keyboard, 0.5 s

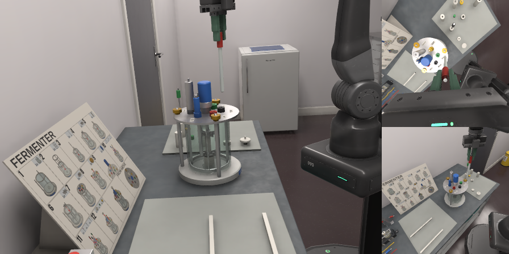R 79 94 1095, 0 100 0, 68 0 73, 16. Base. Camera 512, -3 32 95, 100 8 0

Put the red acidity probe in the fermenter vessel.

> a29 r3 s91 x6
